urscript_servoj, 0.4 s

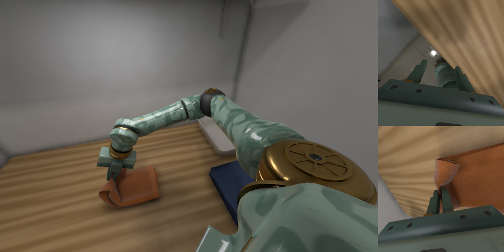R joints 95 46 -99 102 -114 59 -101, 557 -152 870, 28 37 -89, -53 -71 -46, 8. L joints 119 57 -111 124 118 -92 92, 439 243 939, 9 -1 -100, -2 -100 1, 67. Torso joints 266. Base. Head -54 36. Camera 147 -71 1318, 47 -66 -58, -81 -58 0
servoj([1.6616, 0.8115, -1.7314, 1.7837, -1.9969, 1.0297, -1.7671]) # right
rq_move(236) # right
servoj([2.0744, 0.9993, -1.9409, 2.1632, 2.0577, -1.6052, 1.6027]) # left
rq_move(100) # left
set_torso([0.266])
set_base([0.000, 0.000, 0.0000])
set_head([-0.9495, 0.6203])

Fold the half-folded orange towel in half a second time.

servoj([1.7105, 0.6400, -1.8055, 1.6239, -1.9800, 1.2067, -1.8250]) # right
rq_move(241) # right
set_base([0.000, 0.000, -0.0004])
